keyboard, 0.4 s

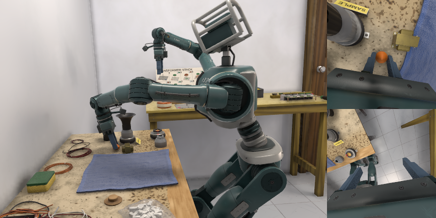R -23 103 1572, 0 100 0, 9 0 100, 110. L -233 398 1185, 27 96 3, 10 0 -100, 30. Base. Camera 422, -1 20 98, 100 4 0

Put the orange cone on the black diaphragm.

L> d29 r52 e4 x3
